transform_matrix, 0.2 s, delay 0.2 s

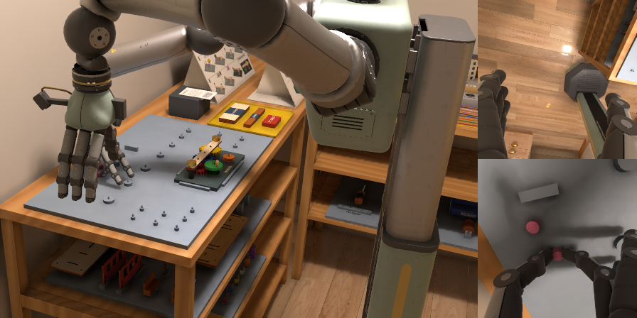R 686 -141 31, -3 1 -100, -96 26 4, 10, tips 0 -14 145, 23 89 140, 0 13 147, -23 85 142. L 447 393 326, 0 0 -100, 0 -100 0, 126, tips 0 76 145, 23 -74 147, 0 -74 147, -23 -74 147. Base. Camera 48 1259 806, 16 -89 -43, -98 -21 6
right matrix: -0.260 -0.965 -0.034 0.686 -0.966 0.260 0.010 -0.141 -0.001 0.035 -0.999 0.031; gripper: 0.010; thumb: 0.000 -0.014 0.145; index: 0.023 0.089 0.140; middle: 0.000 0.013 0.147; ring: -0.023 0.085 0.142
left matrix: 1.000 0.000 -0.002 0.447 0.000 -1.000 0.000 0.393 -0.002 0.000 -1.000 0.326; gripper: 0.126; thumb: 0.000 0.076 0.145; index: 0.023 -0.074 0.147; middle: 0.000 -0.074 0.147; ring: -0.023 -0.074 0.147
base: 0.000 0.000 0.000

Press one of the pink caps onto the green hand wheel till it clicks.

right matrix: -0.260 -0.965 -0.034 0.683 -0.966 0.260 0.010 -0.142 -0.001 0.035 -0.999 0.061; gripper: 0.000; thumb: 0.000 -0.008 0.143; index: 0.023 0.086 0.141; middle: 0.000 0.003 0.143; ring: -0.023 0.089 0.140
left matrix: 1.000 0.000 -0.003 0.447 0.000 -1.000 0.001 0.393 -0.003 -0.001 -1.000 0.326
